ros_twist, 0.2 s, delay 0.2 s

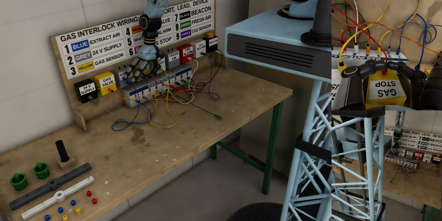R 792 29 150, 5 17 -98, -1 99 17, 0, tips 0 -14 159, 30 126 156, 0 9 160, -30 126 155. Base. Camera -261 834 757, 65 -55 -53, -69 -72 -9

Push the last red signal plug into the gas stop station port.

twist: {linear: {x: 0.008, y: -0.002, z: -0.003}, angular: {x: 0.00, y: 0.00, z: 0.00}}
gripper: {position: 0.000}
thumb: {thumb_x: 0.000, thumb_y: 0.000, thumb_z: 0.000}
index: {index_x: 0.000, index_y: 0.000, index_z: 0.000}
middle: {middle_x: 0.000, middle_y: 0.000, middle_z: 0.000}
ring: {ring_x: 0.000, ring_y: 0.000, ring_z: 0.000}
cmd_vel: {linear: {x: 0.000, y: 0.000}, angular: {z: 0.00}}
